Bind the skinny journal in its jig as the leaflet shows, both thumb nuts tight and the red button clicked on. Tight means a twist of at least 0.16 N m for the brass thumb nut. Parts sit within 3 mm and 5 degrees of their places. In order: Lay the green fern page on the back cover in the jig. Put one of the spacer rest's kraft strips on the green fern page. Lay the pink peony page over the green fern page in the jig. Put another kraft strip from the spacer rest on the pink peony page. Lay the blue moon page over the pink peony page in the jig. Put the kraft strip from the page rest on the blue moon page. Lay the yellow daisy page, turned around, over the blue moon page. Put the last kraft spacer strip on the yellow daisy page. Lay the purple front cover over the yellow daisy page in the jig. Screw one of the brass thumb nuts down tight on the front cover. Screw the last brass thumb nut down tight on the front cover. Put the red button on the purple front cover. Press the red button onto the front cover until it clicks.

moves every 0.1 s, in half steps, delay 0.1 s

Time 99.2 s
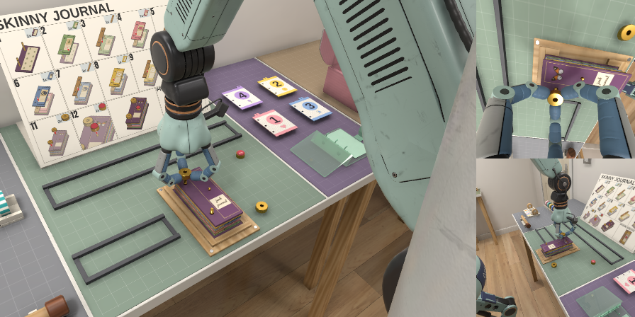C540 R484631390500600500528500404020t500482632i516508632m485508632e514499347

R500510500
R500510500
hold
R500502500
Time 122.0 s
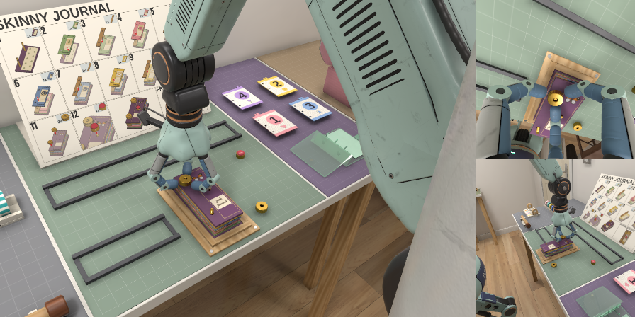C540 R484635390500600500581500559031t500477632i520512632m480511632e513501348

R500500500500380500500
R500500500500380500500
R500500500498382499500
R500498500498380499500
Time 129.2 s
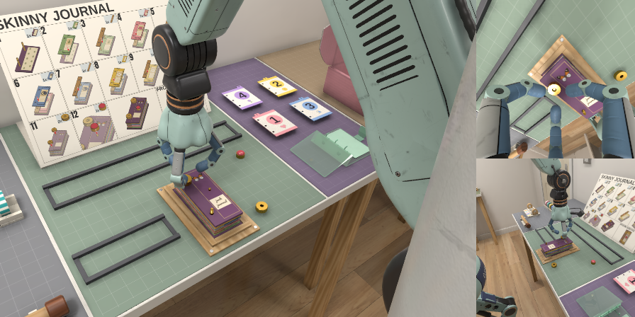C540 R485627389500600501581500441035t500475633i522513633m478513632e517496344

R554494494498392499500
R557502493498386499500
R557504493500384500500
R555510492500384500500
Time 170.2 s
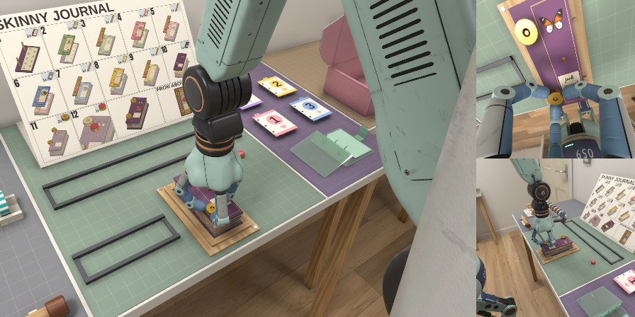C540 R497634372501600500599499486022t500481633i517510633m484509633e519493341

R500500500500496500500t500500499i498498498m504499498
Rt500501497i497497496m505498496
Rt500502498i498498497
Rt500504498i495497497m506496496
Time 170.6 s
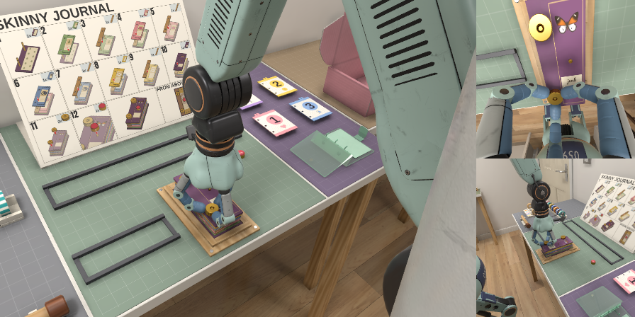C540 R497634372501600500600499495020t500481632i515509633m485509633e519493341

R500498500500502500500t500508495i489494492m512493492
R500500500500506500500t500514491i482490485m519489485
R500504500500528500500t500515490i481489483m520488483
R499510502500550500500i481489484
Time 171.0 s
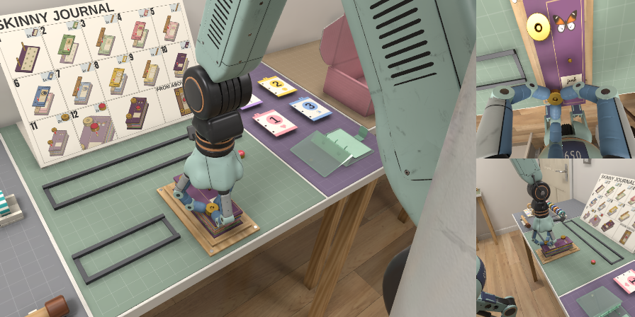C540 R498635372501600500600499490018t500482631i515508632m486508632e519493341

R501508503500560500500t500517489i477489481m521486481
R499506502502562501500t500518487i475489479m522483478
R499506502502562501500t500520485i472490476m524481475
R500506500500558500500
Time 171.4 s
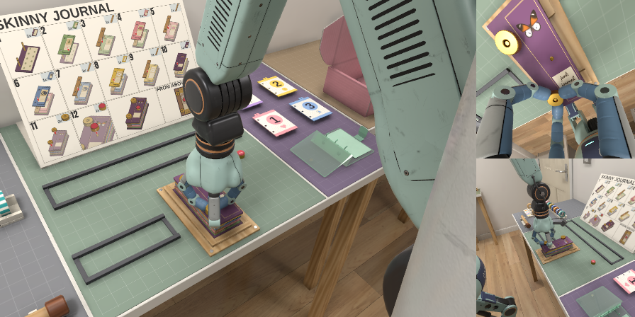C540 R497635372500600500586500449016t500484630i516504630m489511630e518493342

R502502501500538500500t500519487i472492478m520479478
hold
R502502501
R500502500t500519486i472496479m518476477
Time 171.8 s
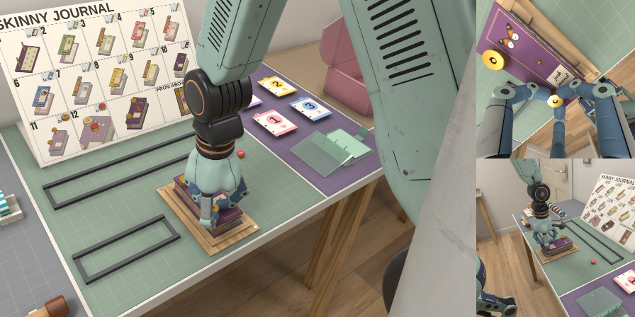C540 R498635372500600500573500431016t500484631i515501629m491513630e518494342

hold
Ri472497480m518475477
hold
Rt500519485i472498479m518474476
Rt500515489i478496484m517479481
R498498499t500505497i492499496m507493496
R500494500t500499500i501500500m501500500
R500494500t500497500i503501500m499501500
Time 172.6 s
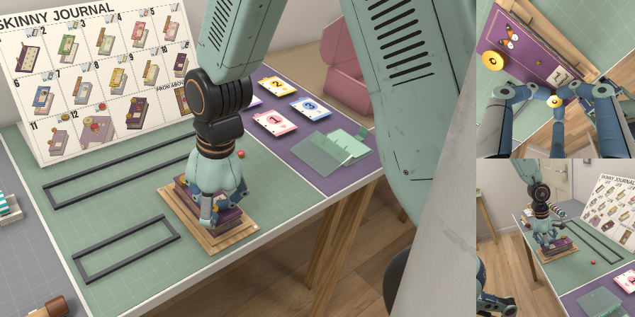C540 R498635372500600500573500431016t500483631i514502630m489513630e519493342

Rt500496499i503502499m497501499
Rt500494500i505506500m493500500
Rt500495501i504509502m492500501
Rt500498501i502507502m493498501
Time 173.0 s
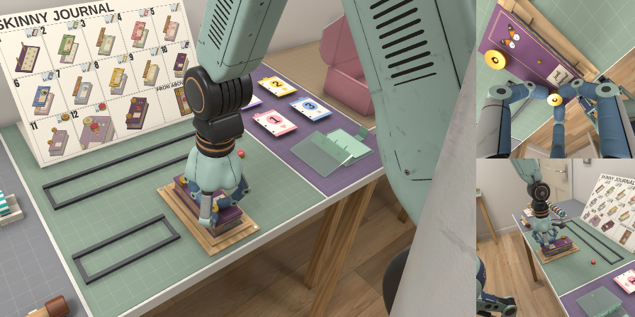C540 R498634372500600500573500431024t500478631i518504630m486514631e519493341

R500496500t500500501m496498501
R500478500i500502501
R502458505
R509452533
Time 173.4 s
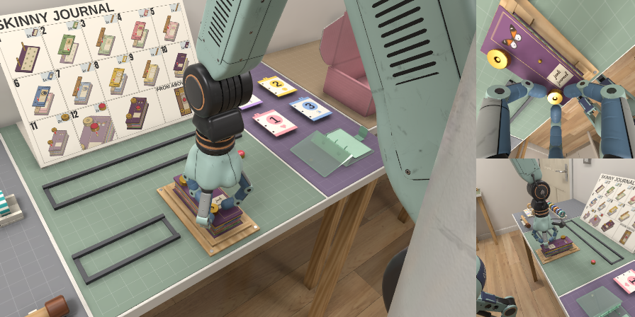C540 R498632372500600500573500431031t500476632i520511632m480512632e520492340

R518458563
R522476588
R527494600
R528508605
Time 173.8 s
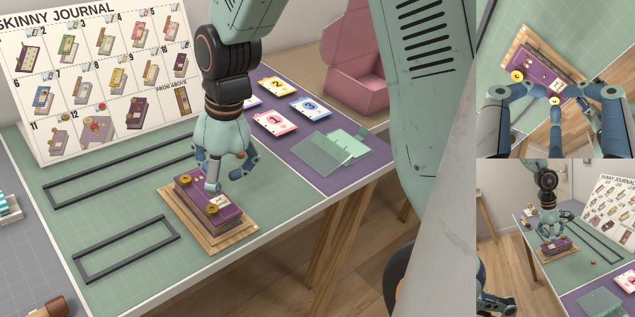C540 R501624384500600500573500431031t500476632i520512633m479512632e525490340

R530516606
R528528601
R527540595
R524550589
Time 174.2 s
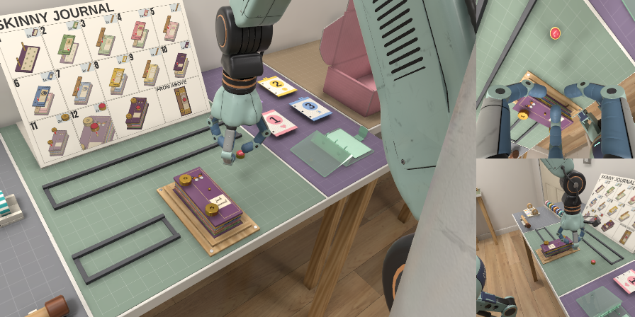C540 R507627407500600499573499431031t500476632i520512633m479512632e526499353

R521554581
R516546562
R512532541
R505516519503500499500
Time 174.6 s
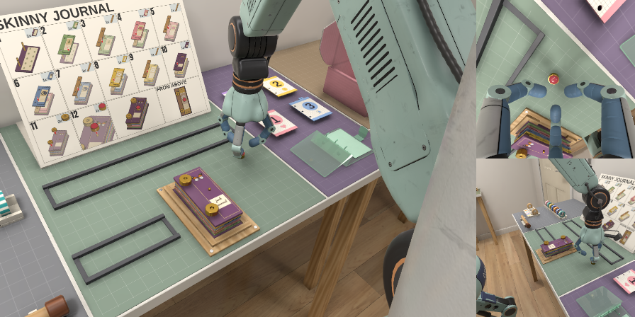C540 R511638424500600499573499431031t500476632i520512633m479512632e527512366

hold
hold
hold
R494512499
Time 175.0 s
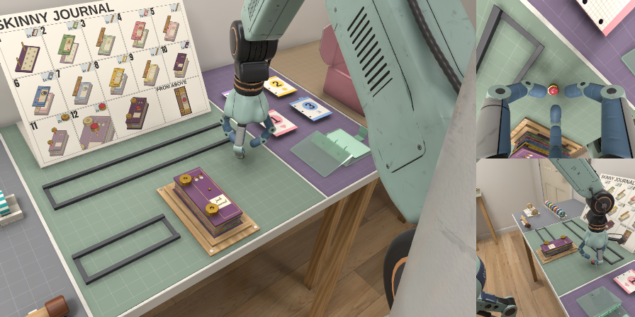C540 R512640426501600500573500431031t500476632i520512633m479512632e527515368

R490526497
R492530498
R497524498
R500512500
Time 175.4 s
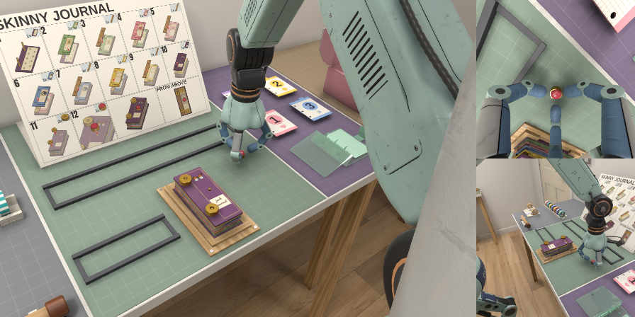C540 R511644426501600500573500431031t500476632i520512633m479512632e526517369

hold
R500502500
Rt500506500i495497500m505497500
Rt500512500i490494500m510494500
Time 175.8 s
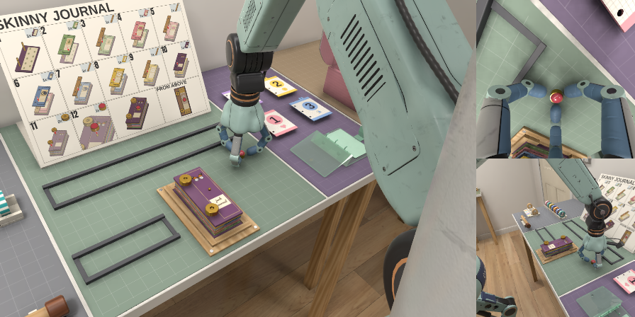C540 R511646426501600500573500431031t500476632i520512633m479512632e526518370

Rt500508500i493496500m507496500
Rt500501499i497498498m502498499
Rt500501498i496498496m503498497
hold
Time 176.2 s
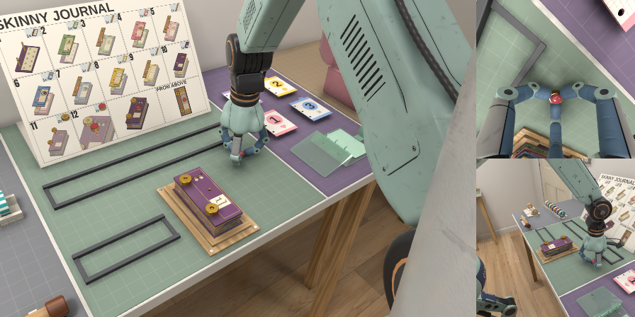C540 R511646426501600500573500431017t500484633i514508633m485508633e526518370

Rt500504499i496498498m504498498
Rt500503499
Ri497498499
hold
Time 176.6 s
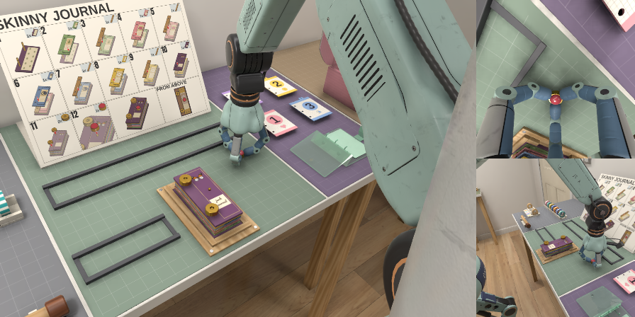C540 R511646426501600500573500431016t500484632i514508632m485508632e526519370

hold
R500492500
R500482500
R498464495500496500500
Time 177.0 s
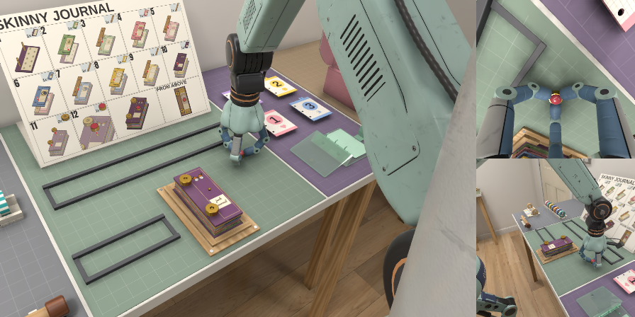C540 R511646426501600500573500431016t500484632i514508632m486508632e526518369

R495448488500490500500
R488432473500480500500
R481426453500466500500
R474446432500448500500
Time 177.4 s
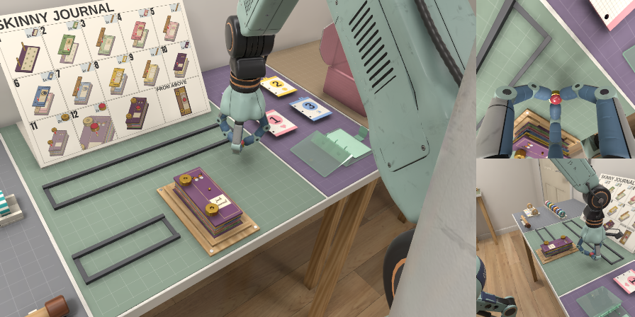C540 R509635423500600501578500438016t500484632i514508632m486508632e526510364

R467472415498436499500
R463490406498430499500
R463498406498428499500
R464504413497432501500
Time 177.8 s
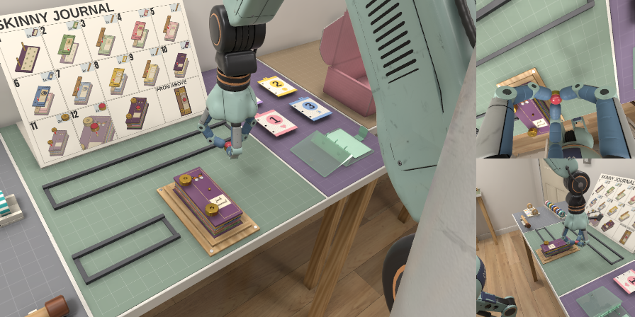C540 R503627406500600501597500478016t500484632i514508632m486508632e524499352

R470508423497442501500
R476510441498456499500
R484508459500468500500
R491504479499484502500
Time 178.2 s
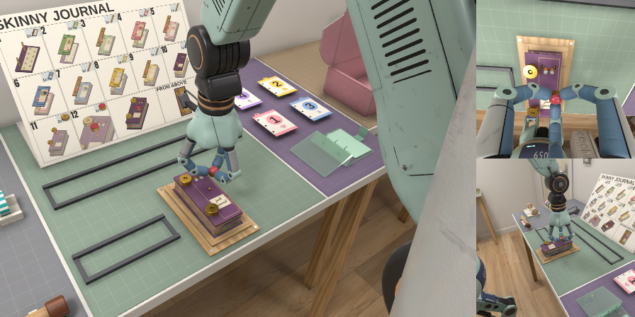C540 R496628389501600501598499521016t500484632i514508632m486508632e521494345

hold
hold
hold
R501510503
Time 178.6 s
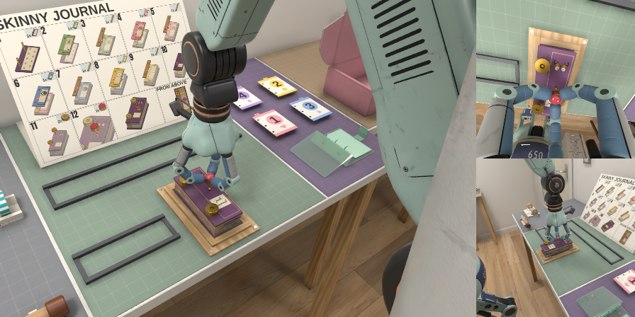C540 R495629386500600500596500529016t500484632i514508632m486508632e521494344

R500520504
R500522504
R499516502
R500512500
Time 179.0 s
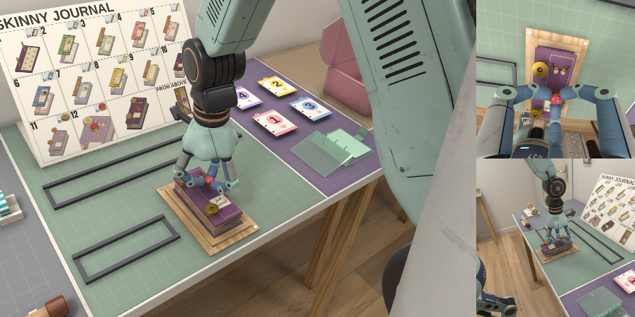C540 R495632387500600500596500528016t500484632i514508632m486508632e519496346

R500510500i497497498m504499498
R500510500
R500510500
hold
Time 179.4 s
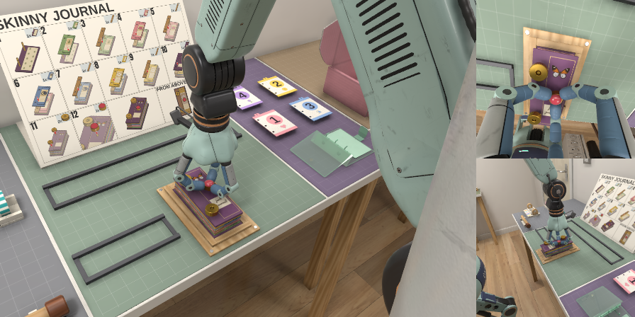C540 R495634387500600500596500528016t500485632i514507632m486508631e519497347

hold
hold
Rt500501499i498499499m501499500
Rt500501500i499500500m501500500
Rt500498500i502501500m498501500
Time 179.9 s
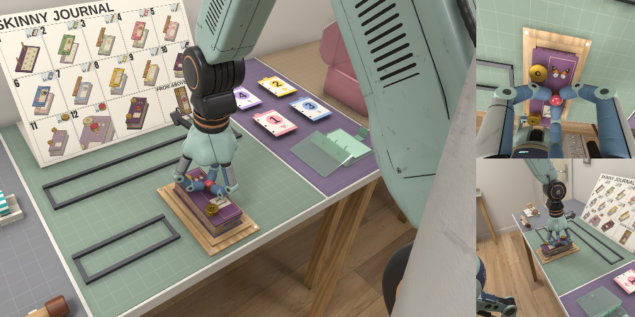C540 R495635387500600500596500528015t500485631i514507632m487508631e519498347

Rt500496500i504502500m496502500
Rt500496500
R500502500t500497500
Rt500498501i502501500m499501501
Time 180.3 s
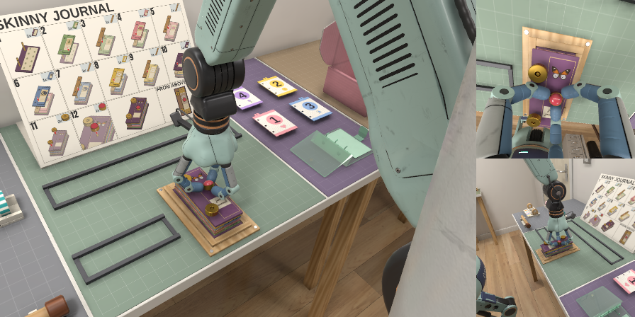C540 R495635387500600500596500528022t500481631i517509632m484510630e518498348

Rt500498501i501501500m499501501
hold
hold
hold
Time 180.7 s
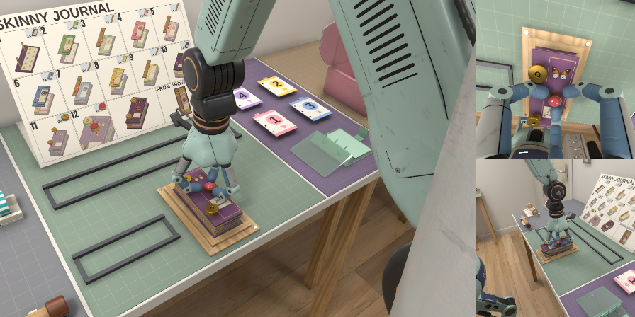C540 R495635387500600500596500528026t500479632i519510632m482511631e518498348

hold
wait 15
R501490498
R503480495t500505500i496498500m503498501
R502476497
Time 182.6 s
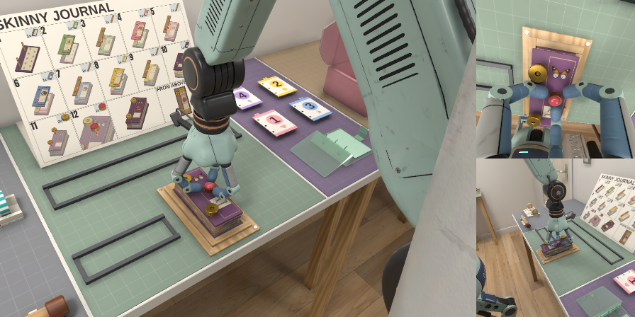C540 R495634387500600500596500528026t500479632i519510632m482511631e519497347

R501478498t500505500m503498501
R500486500t500504500i496498500m504497500
Rt500503500i496498500m504497500
Rt500504500i496498500m504497500
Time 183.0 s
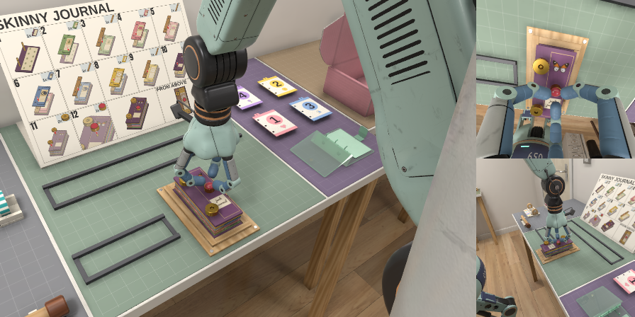C540 R495630386500600500596500528017t500484632i515508632m485509633e520495345

R499502502t500504500i496498500m504498500
R500510500t500504500i496498500m504498500
R500516500t500504500i496498500m504498500
R500518500t500504500i496498500m504498500
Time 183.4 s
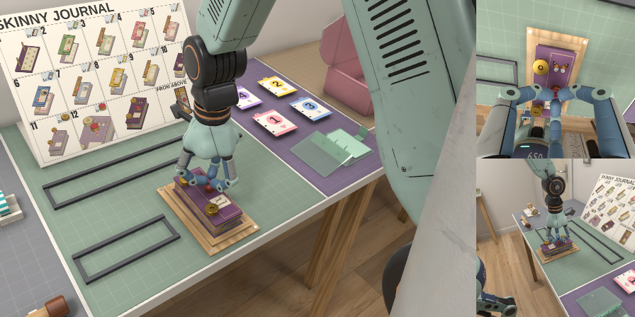C540 R495631386500600500596500528007t500489632i510506632m490506633e520495345

R500518500t500504500i496498500m504497500
R500524500498498499500t500503501i497498501m503498501
R500532500t500503501
R500536500i497498501
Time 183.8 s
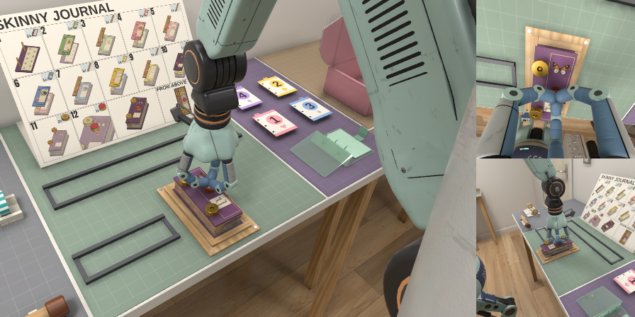C540 R495632386500600500596500529000t500493631i508505631m493505631e519496346

R500542500
hold
Ri502500502
Rt500497502m498499502
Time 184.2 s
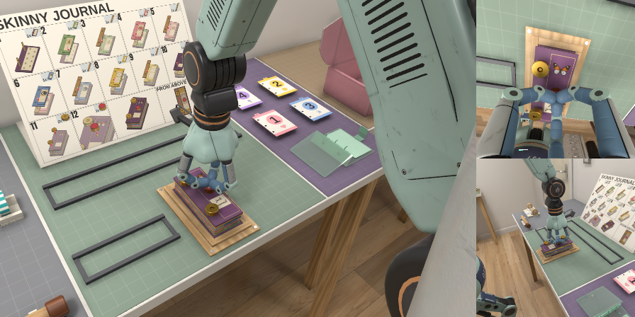C540 R495633386500600501596500529000t500493630i507505630m494506630e519496346

Rt500504498i493495495m506494496
R503536499t500510494i484489488m515489488
R503520499t500518488i476485477m523485478
R501500498t500520486i474484473m525484474
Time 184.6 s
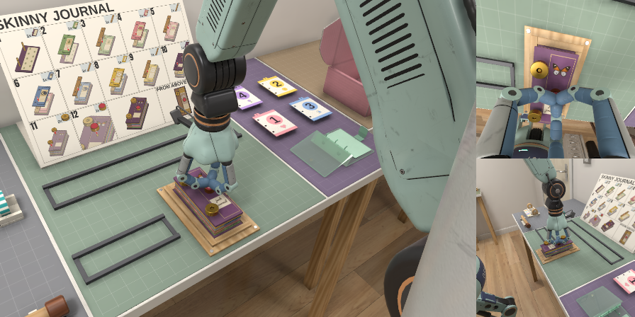C540 R495633387500600500596500529000t500493627i507504628m494504627e519497347

R501482498t500520485i474485472m526484473
R501462498
R502436497t500510493i483490485m517490486
R504420493t500486510i507504507m492504508
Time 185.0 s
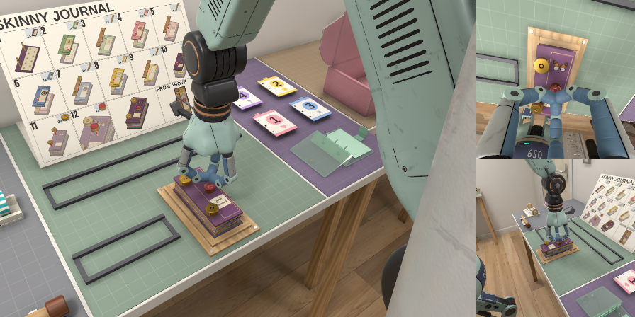C540 R496627386500600500596500529000t500494630i506503631m495504630e521494344

R510412487t500468514i529517514m471516514
R517412478t500464514i531519514m468518514
R523420472
R521428471
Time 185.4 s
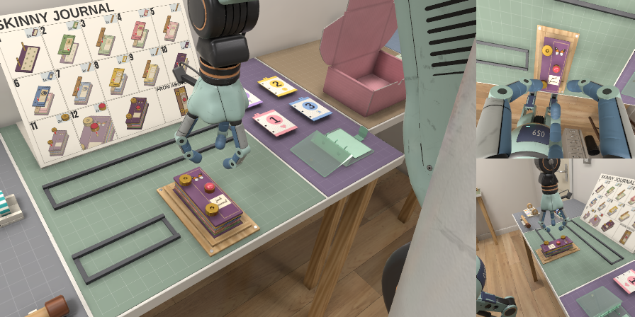C540 R498608383500600500596500529054t500463644i530517645m470517644e528484332

R515444477i504502500
R511464485
R506482494
hold
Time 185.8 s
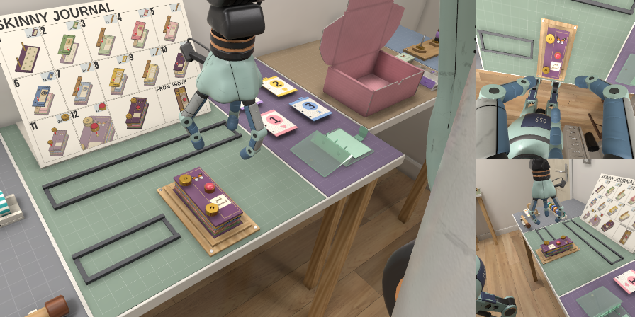C540 R501598378500600500596500529069t500457646i537521645m463521645e535479321

hold
hold
hold
hold
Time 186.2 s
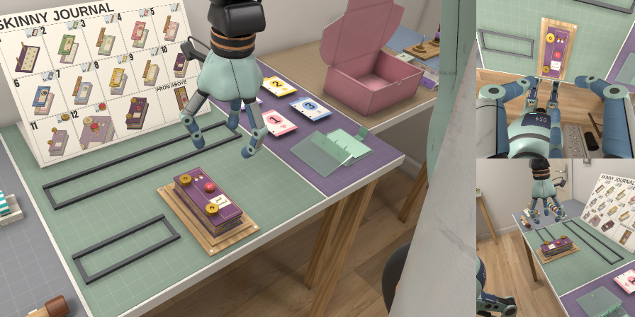C540 R501597378500600500596500529069t500457645i537521645m463521645e535478321

hold
hold
hold
hold
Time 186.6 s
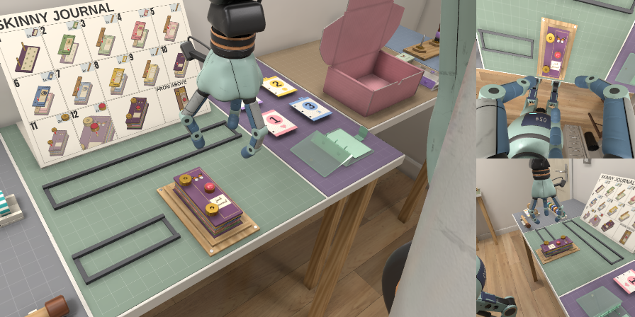C540 R501597378500600500596500529069t500457645i537521645m463521645e535478321

hold
hold
hold
hold
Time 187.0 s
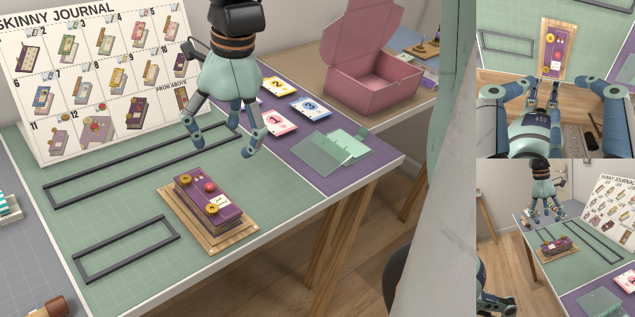C540 R501597378500600500596500529069t500457645i537521645m463521645e535478321

done
